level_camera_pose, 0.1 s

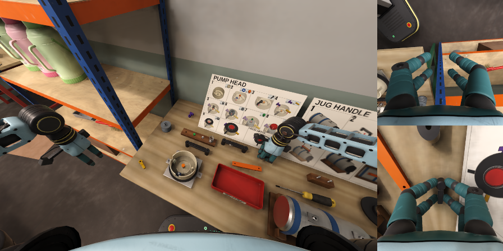R 370 578 282, 0 100 0, 49 0 87, 10, tips 19 -11 130, 19 15 131, -19 11 131, -19 -11 130. L -387 471 227, 0 100 0, -87 0 48, 32, tips 19 24 131, 19 -24 131, -19 -24 131, -19 24 131. Base. Camera 597, 0 77 64, 100 0 0
R593645321500600500549500587010t500500500i500500500m500500500r500500500 L403618307500600500413500548032t500500500i500500500m500500500r500500500 B500500500

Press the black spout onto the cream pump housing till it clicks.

R592641321500600500549500587000t500517492i500472485m500473484r500526485
